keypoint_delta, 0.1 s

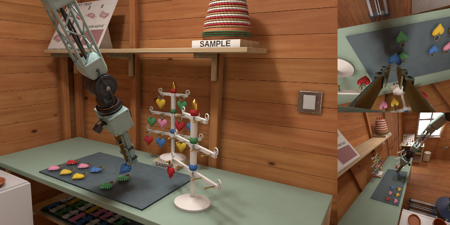R -147 385 1160, 23 88 41, -61 -20 76, 26. Base. Camera 510, 0 17 99, 100 -1 0

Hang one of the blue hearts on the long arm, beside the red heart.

R499500469523481522543487501 B500500500
